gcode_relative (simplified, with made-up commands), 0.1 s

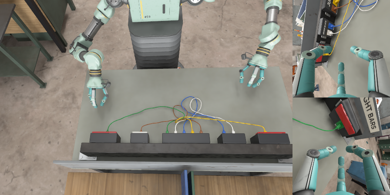R 596 -308 995, 77 -4 -63, 27 -88 39, 29, tips 0 -23 147, 19 11 147, -20 11 147. L 494 479 1004, 72 -34 -60, -64 -65 -41, 55, tips 0 36 146, 30 -18 146, -31 -18 146. Base. Camera 1026 33 1988, -42 -7 -90, -2 100 -7

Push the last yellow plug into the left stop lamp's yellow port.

T2 G91 G1 X-2.3 Y-0.3 Z0.8 A0.0 B0.0 C-0.2 S54.7
